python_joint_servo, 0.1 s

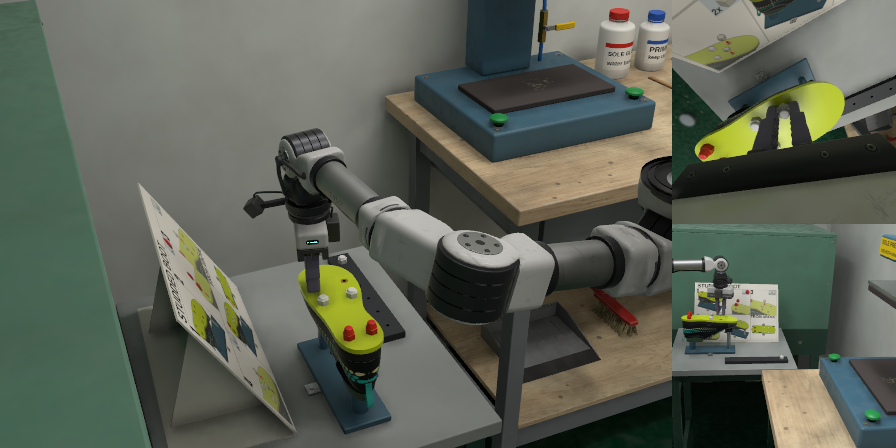R joints -65 102 87 96 78 91 -68, 746 150 962, 0 0 -100, 61 -80 0, 15. Torso joints 613. Base. Camera 125 1052 1717, 46 -72 -51, -85 -52 -3
arm.servo_j([-1.141, 1.780, 1.525, 1.671, 1.358, 1.593, -1.188])
arm.gripper.move(0.015)
torso.move(0.613)
base.move(0.000, 0.000, 0.000)

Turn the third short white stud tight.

arm.servo_j([-1.138, 1.751, 1.500, 1.670, 1.383, 1.621, -0.635])
arm.gripper.move(0.000)
